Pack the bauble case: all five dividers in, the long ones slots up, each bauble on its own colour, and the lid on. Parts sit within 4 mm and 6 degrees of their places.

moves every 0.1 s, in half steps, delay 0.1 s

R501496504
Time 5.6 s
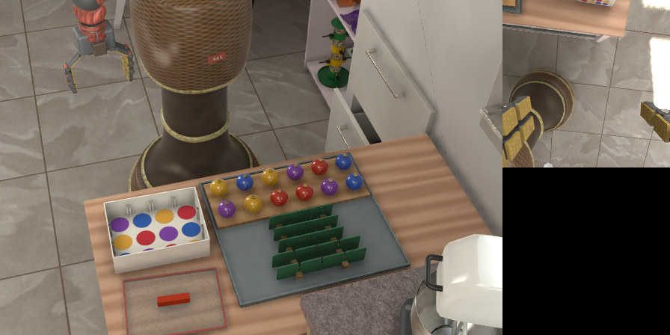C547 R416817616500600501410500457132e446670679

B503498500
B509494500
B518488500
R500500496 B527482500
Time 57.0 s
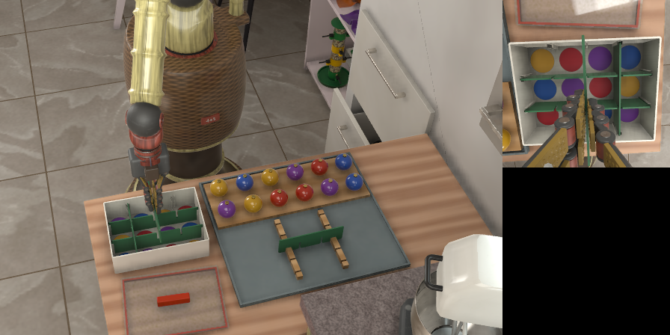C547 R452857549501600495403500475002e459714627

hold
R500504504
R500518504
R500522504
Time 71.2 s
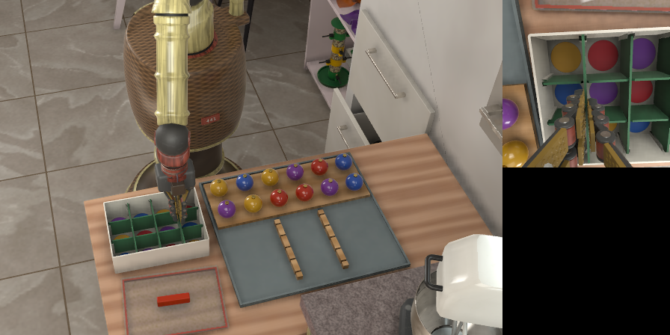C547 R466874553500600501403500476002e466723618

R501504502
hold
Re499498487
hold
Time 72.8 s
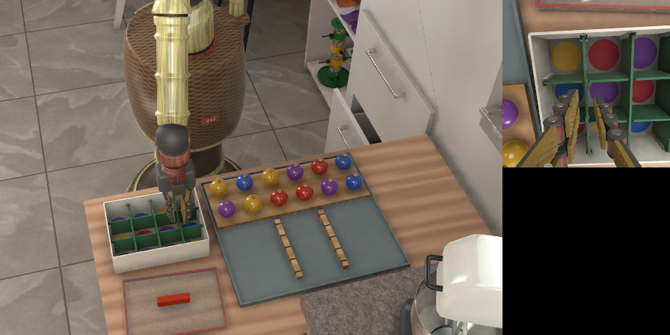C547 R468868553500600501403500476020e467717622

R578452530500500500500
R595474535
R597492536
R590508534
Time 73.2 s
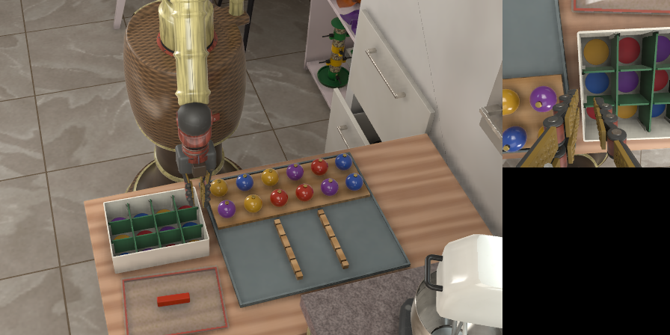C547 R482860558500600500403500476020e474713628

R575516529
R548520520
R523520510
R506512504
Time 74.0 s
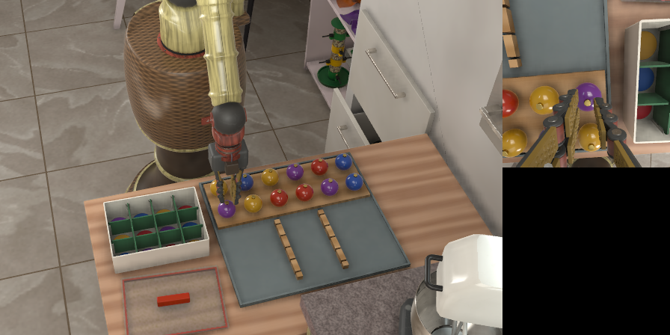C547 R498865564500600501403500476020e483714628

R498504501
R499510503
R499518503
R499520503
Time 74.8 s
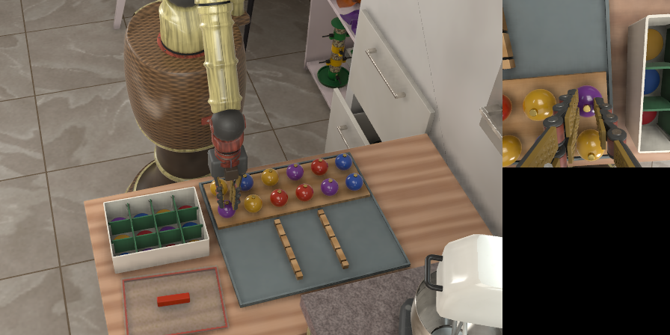C547 R498871564500600501403500476020e483717625

hold
R499496503500500500489
hold
hold
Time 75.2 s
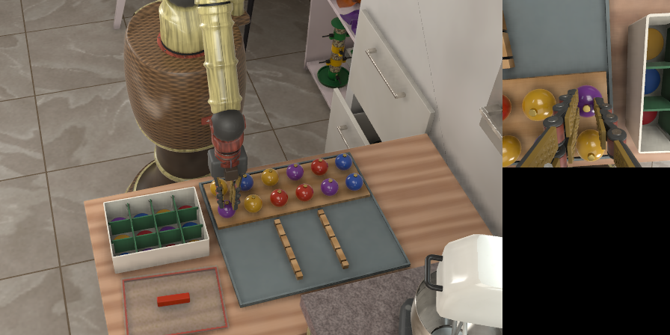C547 R498871564500600501403500476020e483718625

R500498500
hold
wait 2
R501498502499500498497
hold
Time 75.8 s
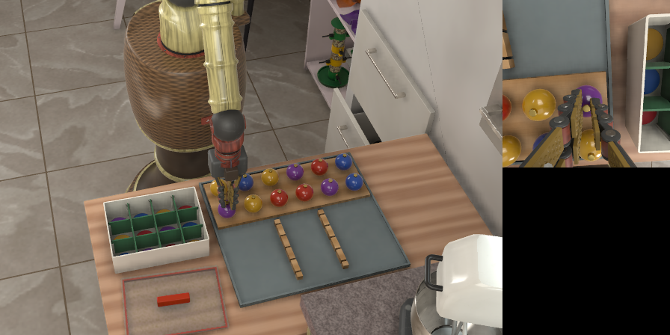C547 R498871564500600501403500476010e483718625

R499498503500500500507
hold
hold
hold
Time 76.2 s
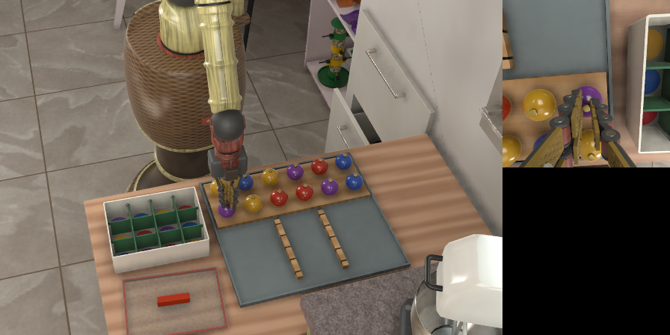C547 R498871564500600501403500476010e483718625

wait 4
R499500503
hold
hold
R499488503
R499474503
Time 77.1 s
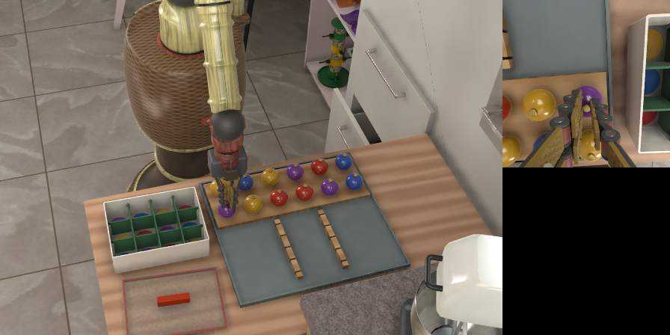C547 R498870564500600501403500476010e483717626

R496446501
R490426502
R469416497
R445422495500500500500
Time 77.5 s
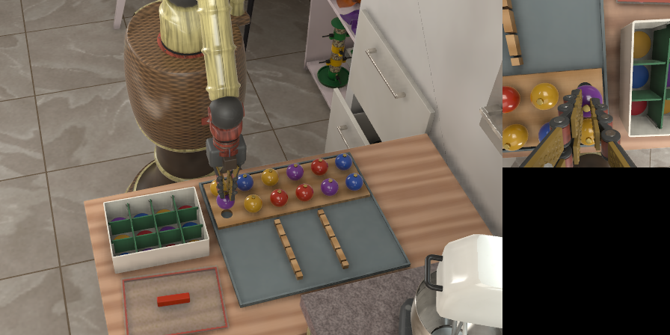C547 R495857564500600500403500476010e480710633

R420446492
R404472490
R395492489
R395496489
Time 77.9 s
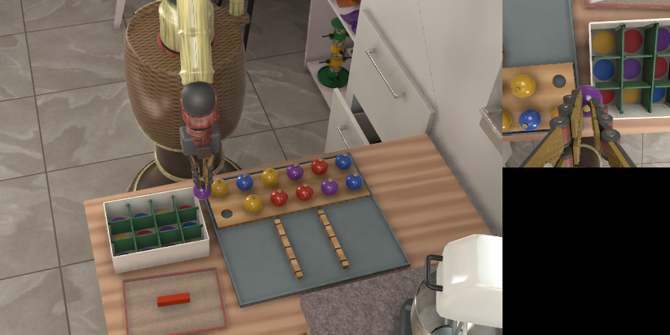C547 R477850562501600501403501476010e470706635

R394498491
R394496491
R396496490
R396498492
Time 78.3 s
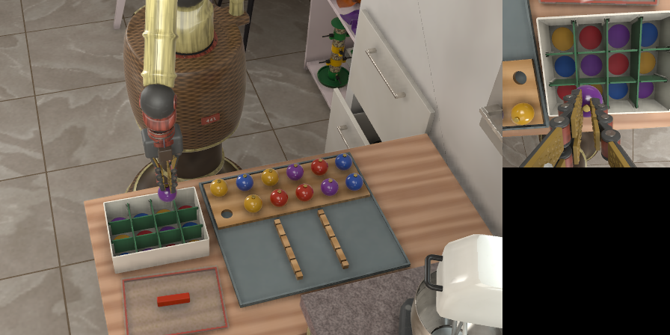C547 R457850560501600501403501476010e463707634

R396500492
R398502492
R409508492
R423518495
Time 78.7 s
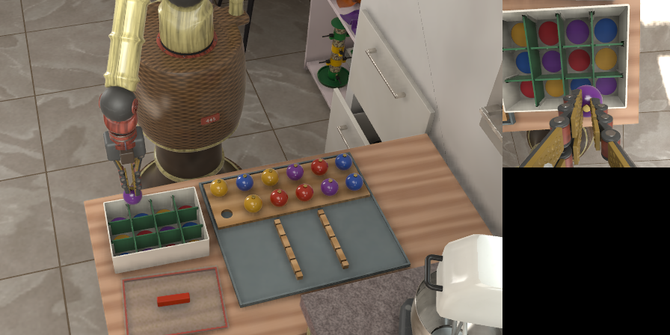C547 R433851557501600501403501476010e450710632

R452522497
R478520500
R496510501
hold
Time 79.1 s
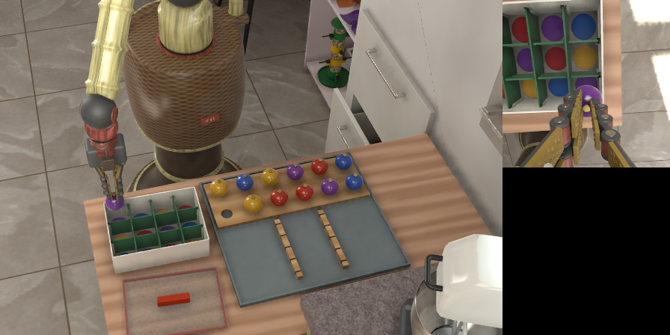C547 R426856557501600501403501476010e447713629

hold
hold
R501508504
R501520504
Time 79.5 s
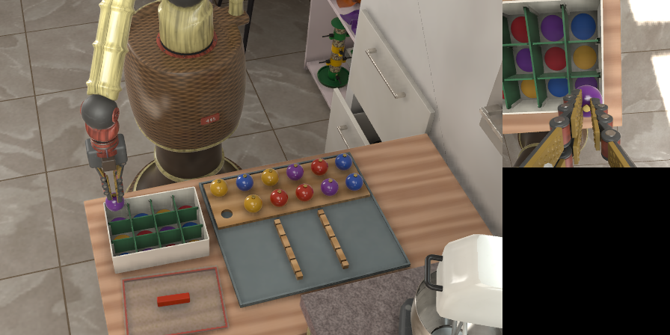C547 R426856557500600501403500476010e447713629

R501538504
R501548502
R501554502
R501548504
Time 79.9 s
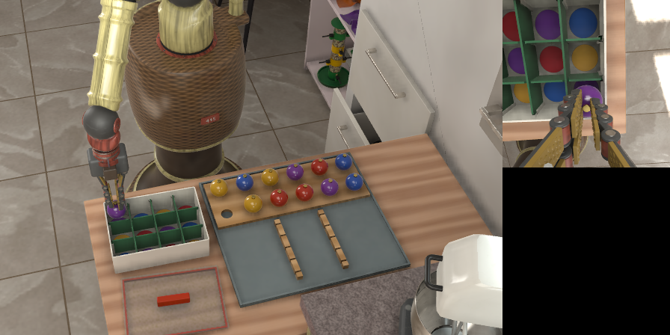C547 R426867557500600501403501476010e445719624

R501534504
R501520504498500501510
R501506502498500501509
hold
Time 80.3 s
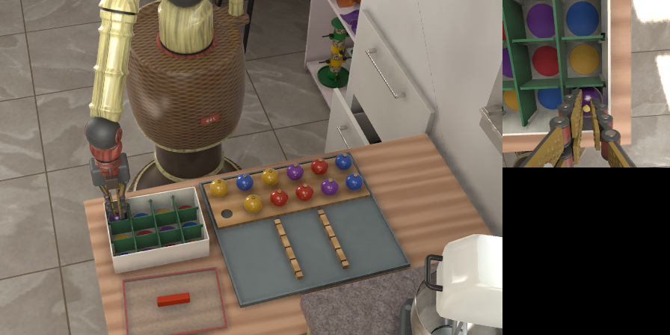C547 R426873557500600500403500476010e445722621

hold
hold
hold
hold
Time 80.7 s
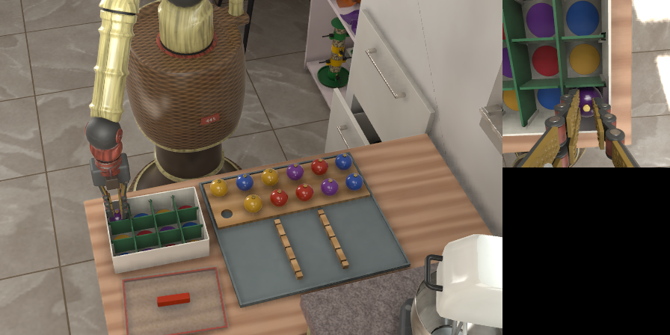C547 R426873557500600500403500476019e445722621

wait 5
R503494501
hold
hold
hold
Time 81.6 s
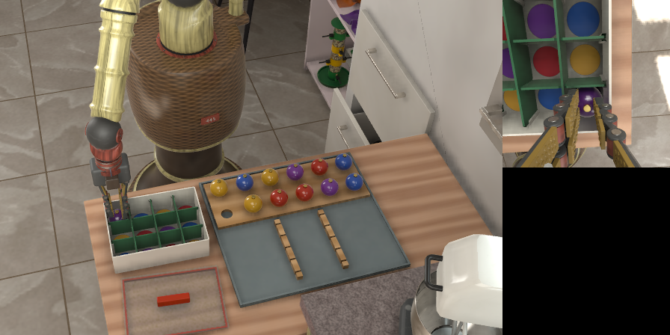C547 R427872557500600500403500476019e445722621

R501486504
R504472505
R516450509
R534438517
R563448525
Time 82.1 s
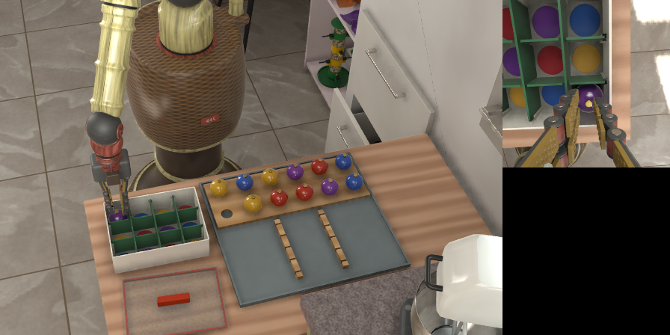C547 R428867558500600500403500476019e446719624

R587468537
R599486541
R599494541
R599498541
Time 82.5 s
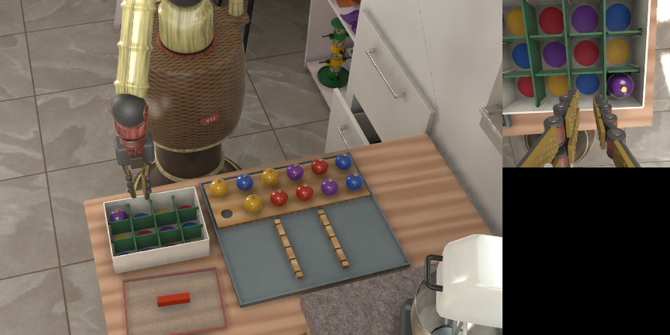C547 R444860564500600500403500476019e455711631

R599498541
R601496541
R602498543
R600498543
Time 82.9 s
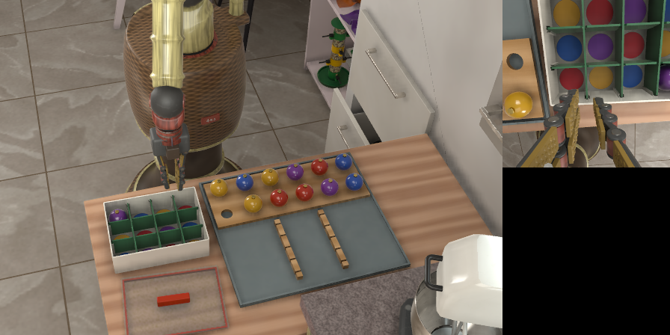C547 R468860573499600500403499476019e468707637

R599500541
R591506538
R577514533
R549520522501500497500
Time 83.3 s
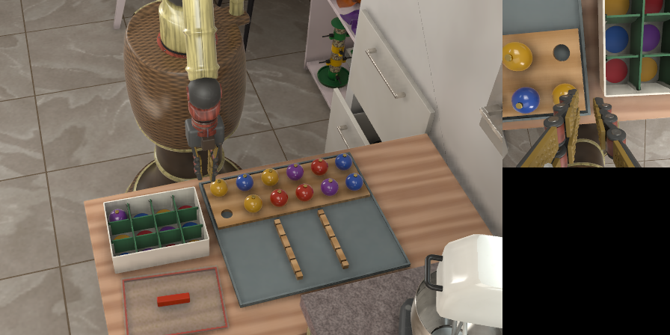C547 R488861581499600500403499476019e478706641

R523520510
R507512502
R500502500
hold
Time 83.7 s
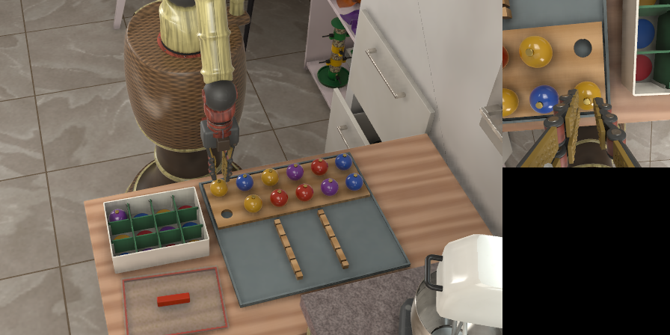C547 R493865583500600501403500476019e480708639

hold
hold
hold
R498498501
R497498499
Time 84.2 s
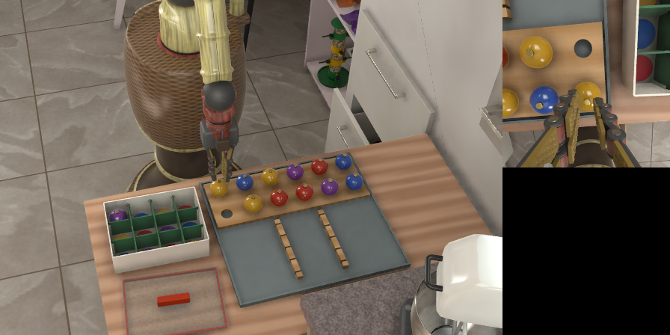C547 R493865583500600501403500476019e479708639

hold
hold
hold
R499504503
R499512503
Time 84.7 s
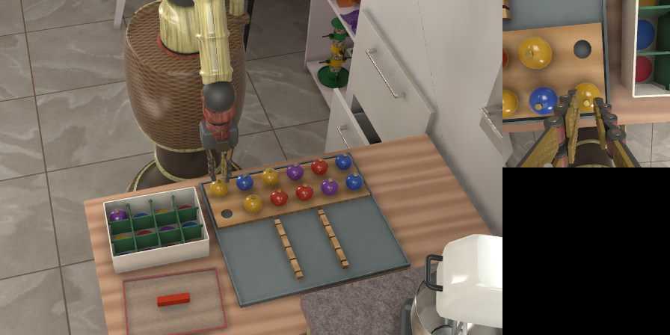C547 R492865583500600500403500476019e479708639

R499518503
R499520503
R499518503
R499514503
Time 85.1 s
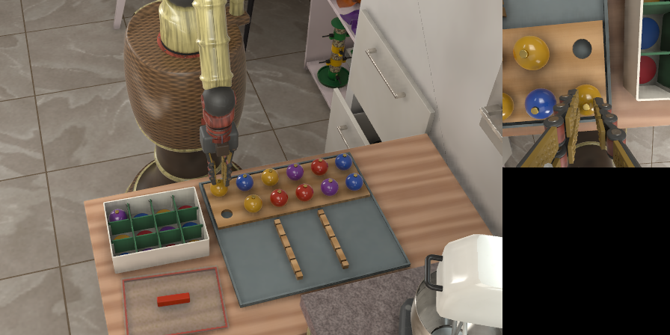C547 R492870583500600501403500476019e480711636

hold
hold
R501498502500500500490
hold
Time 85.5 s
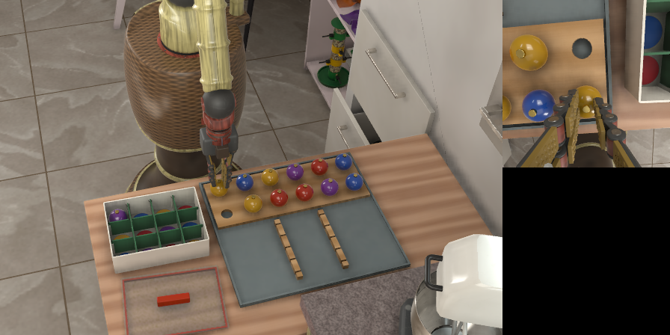C547 R492871583500600501403500476019e480712635

hold
hold
hold
hold
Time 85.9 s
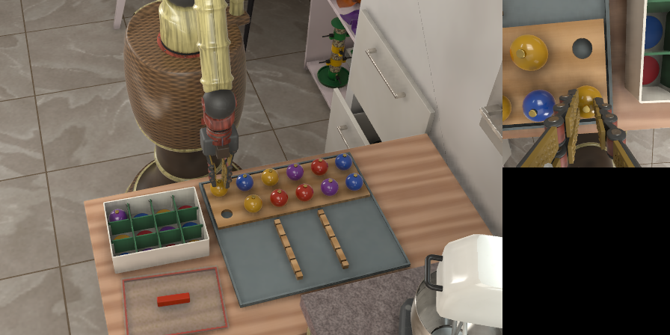C547 R492871583500600501403500476015e480711635

R499498503
hold
hold
R499498503500500500497
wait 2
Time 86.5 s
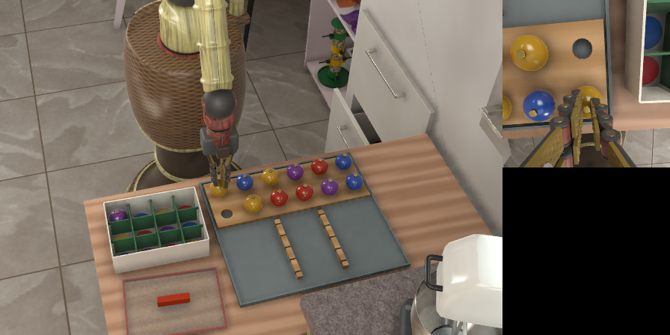C547 R492871583500600501403500476010e480711635

hold
hold
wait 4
R499488503
R499472503
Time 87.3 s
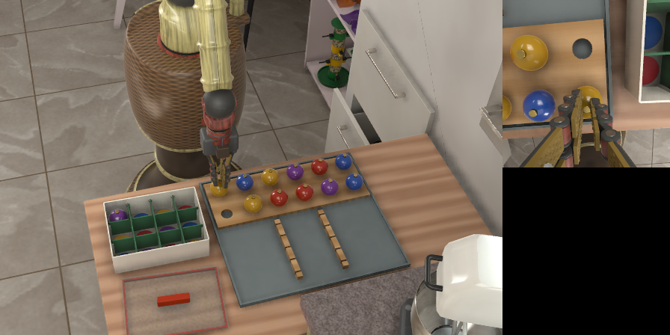C547 R492871583500600501403500476010e480711635

R497444499
R490424495
R471416481
R449424468
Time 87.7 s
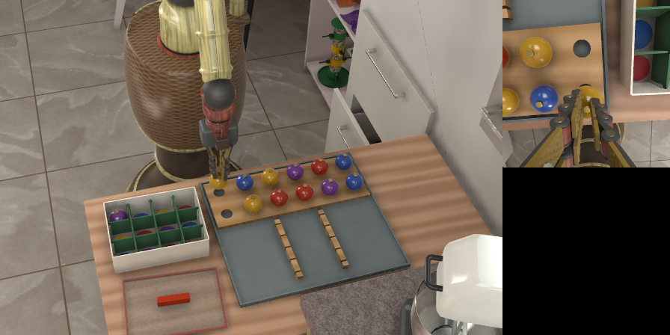C547 R492861583500600500403500476010e478706641

R428448452
R415474445
R409492441
R409498441
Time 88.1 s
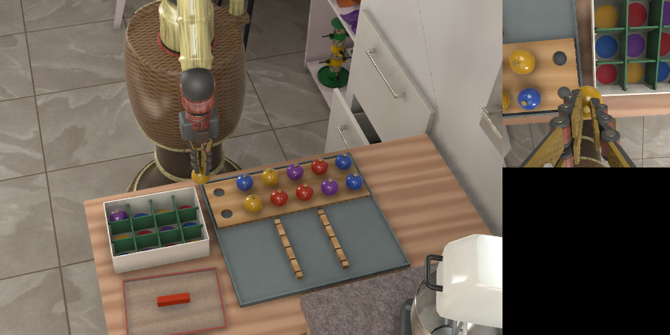C547 R476850572501600501403501476010e469703641

R410498442
R410498444
R410498442
R410498442
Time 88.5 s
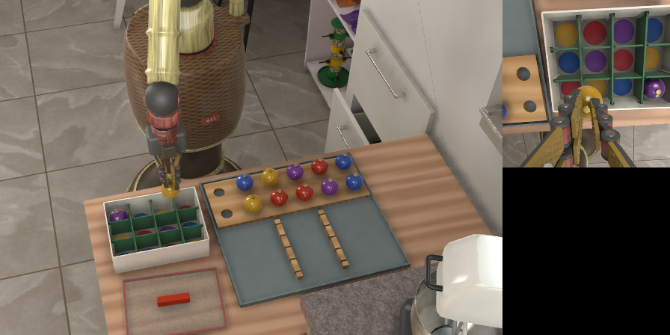C547 R457850560501600501403501476010e460708633

R410498442
R412500444
R421508451
R434516457
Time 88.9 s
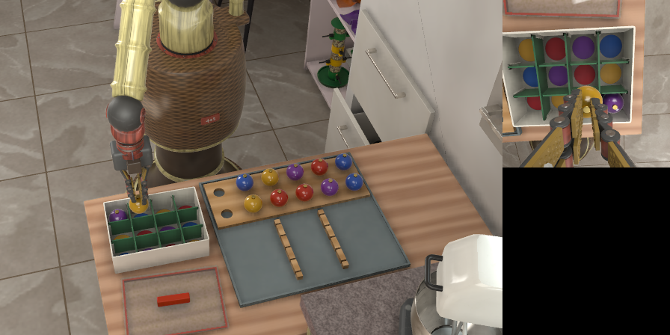C547 R438851547501600501403501476010e452715625

R458522473
R481522488
R497512499
hold
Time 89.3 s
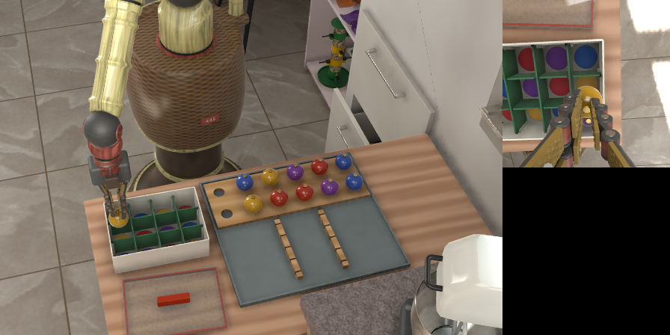C547 R430855542501600502403501476010e448719621

hold
hold
hold
hold
R501496504
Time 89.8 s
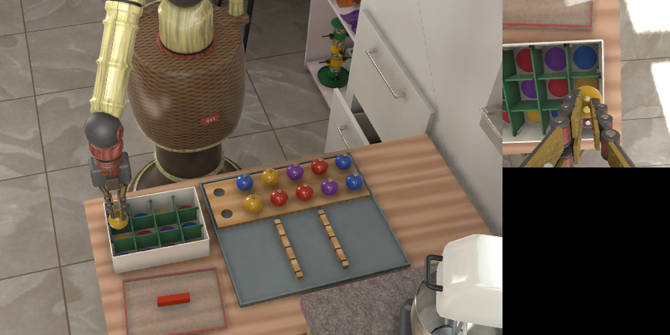C547 R430856542500600501403500476010e448720621

R502494506
hold
hold
hold
R501508502
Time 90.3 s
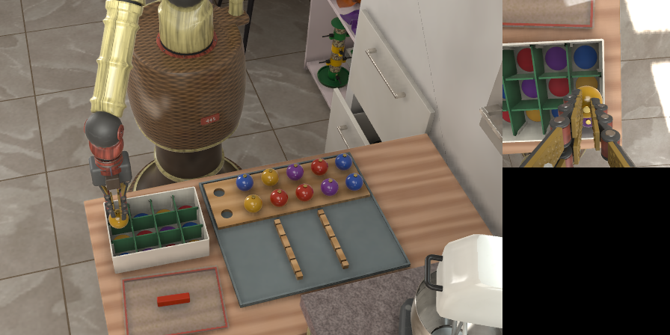C547 R430855542500600501403500476010e449719621

R501520502
R501538504
R501550502
R501556504
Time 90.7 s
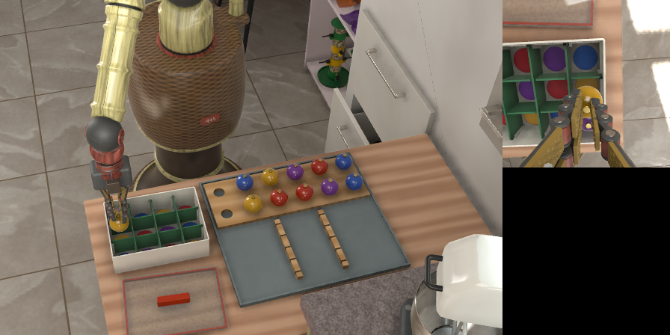C547 R430862542500600501403500476010e448724618

R501550502
R501536504
R501520504498500501509
hold
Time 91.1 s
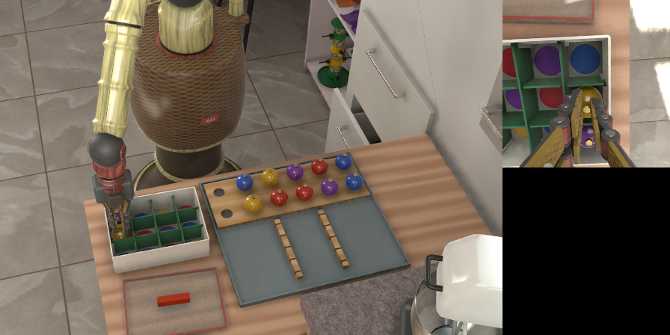C547 R430871542500600501403500476010e447728615

Re498502484
R501496502
hold
hold
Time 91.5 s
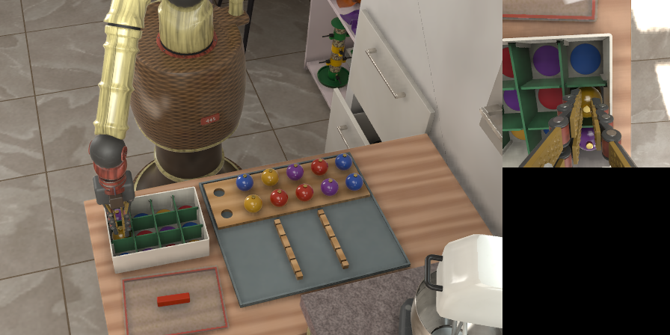C547 R430873542500600501403500476018e447728614

hold
hold
R501484502
R503468503
R521446509
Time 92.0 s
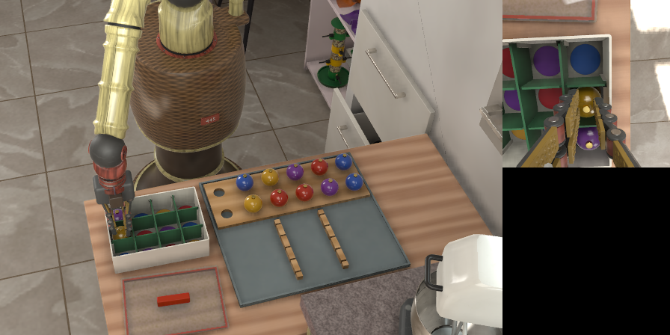C547 R430871542500600500403500476019e447728614

R545436517
R574446525
R596470534
R609490538
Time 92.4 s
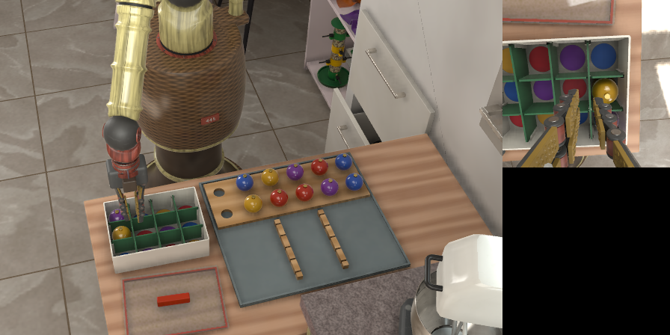C547 R442860546500600500403500476019e453719620

R610496535
R608496536
R608496536
R609498540501500497500
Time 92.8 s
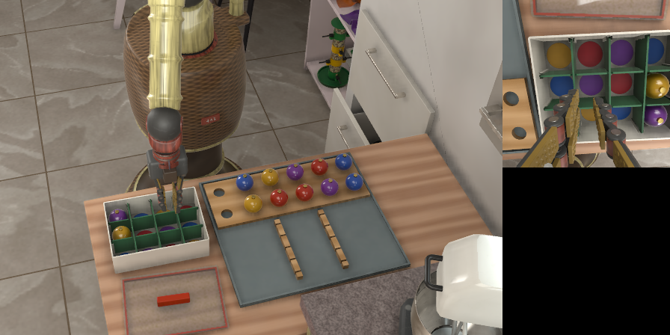C547 R467860554499600500403499476019e467714626

R610496537
R610496537
R610496535
R609498538
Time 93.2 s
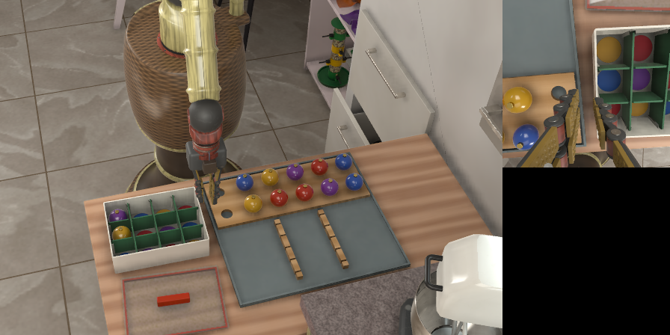C547 R491860561499600500403499476019e479712630

R608498536
R601504534
R586512529
R557520519
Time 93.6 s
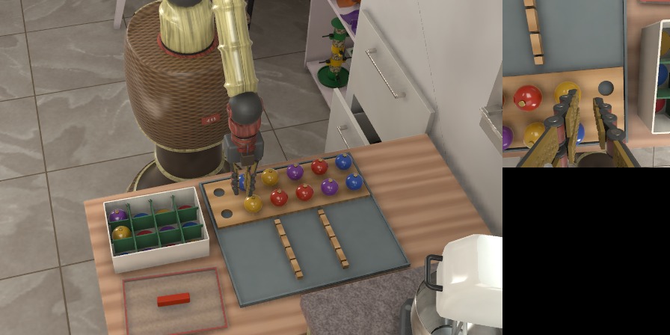C547 R512862568499600500403499476019e489712632

R529520508
R508512503
hold
hold
